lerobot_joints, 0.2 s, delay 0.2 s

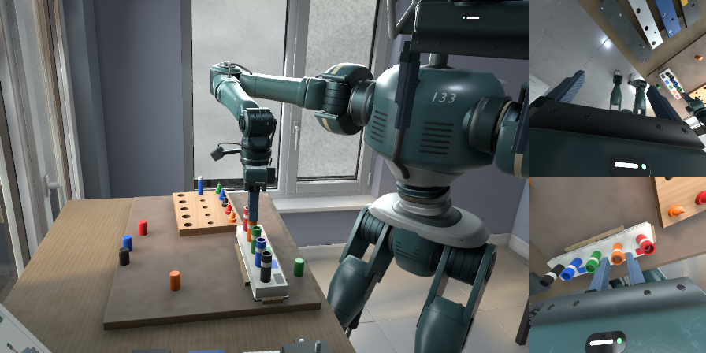R joints 100 61 -107 128 -92 80 -72, 354 -229 120, 1 0 -100, -66 -75 0, 29. L joints 138 27 -124 65 -49 101 -150, 508 226 423, 0 0 -100, 0 -100 0, 110. Torso joints 380. Base. Camera 950 371 509, -68 -65 -34, -70 71 4
{"right_j1.pos": 100.2, "right_j2.pos": 61.0, "right_j3.pos": -107.3, "right_j4.pos": 127.9, "right_j5.pos": -91.6, "right_j6.pos": 80.5, "right_j7.pos": -72.5, "right_grip.pos": 26, "left_j1.pos": 138.3, "left_j2.pos": 27.2, "left_j3.pos": -123.6, "left_j4.pos": 65.4, "left_j5.pos": -49.3, "left_j6.pos": 101.5, "left_j7.pos": -150.4, "left_grip.pos": 100, "t1.pos": 379.7, "forward.pos": 0.0, "left.pos": 0.0, "turn_left.pos": 0.0}

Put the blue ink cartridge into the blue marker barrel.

{"right_j1.pos": 102.7, "right_j2.pos": 64.5, "right_j3.pos": -106.6, "right_j4.pos": 129.0, "right_j5.pos": -89.4, "right_j6.pos": 82.7, "right_j7.pos": -75.1, "right_grip.pos": 26, "left_j1.pos": 138.3, "left_j2.pos": 27.3, "left_j3.pos": -123.6, "left_j4.pos": 65.6, "left_j5.pos": -49.4, "left_j6.pos": 101.4, "left_j7.pos": -150.3, "left_grip.pos": 100, "t1.pos": 380.2, "forward.pos": 0.0, "left.pos": 0.0, "turn_left.pos": 0.0}
